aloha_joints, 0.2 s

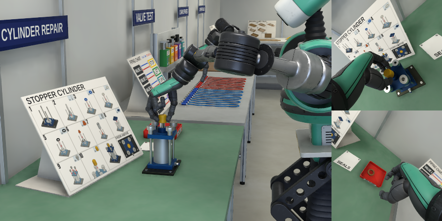R joints 47 75 -19 128 69 -89 42, 444 -291 231, 0 0 -100, 100 -1 0, 22, tips 15 22 124, 15 73 126, 7 44 74, -10 40 66, -21 39 59. L joints 118 46 -108 120 66 -71 79, 489 100 166, 0 0 -100, -100 0 0, 19, tips 15 -31 124, 24 -65 125, 6 -64 125, -10 -43 56, -22 -42 51. Torso joints 267. Base. Camera 178 1563 525, 20 -96 -22, -98 -20 0
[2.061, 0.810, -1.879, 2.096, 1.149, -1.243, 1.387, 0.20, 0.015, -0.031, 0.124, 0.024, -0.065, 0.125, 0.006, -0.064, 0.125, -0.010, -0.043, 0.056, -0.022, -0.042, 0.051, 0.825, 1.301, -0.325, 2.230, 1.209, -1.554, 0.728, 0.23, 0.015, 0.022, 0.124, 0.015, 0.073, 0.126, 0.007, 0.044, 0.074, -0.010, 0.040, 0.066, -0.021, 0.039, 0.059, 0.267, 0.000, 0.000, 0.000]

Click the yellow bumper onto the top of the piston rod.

[2.050, 0.809, -1.884, 2.097, 1.134, -1.238, 1.395, 0.04, 0.017, -0.038, 0.122, 0.023, -0.061, 0.124, 0.006, -0.062, 0.125, -0.010, -0.044, 0.056, -0.022, -0.042, 0.051, 0.825, 1.301, -0.325, 2.230, 1.210, -1.554, 0.728, 0.23, 0.015, 0.021, 0.124, 0.015, 0.072, 0.126, 0.006, 0.044, 0.074, -0.010, 0.041, 0.065, -0.021, 0.040, 0.058, 0.267, 0.000, 0.000, 0.000]
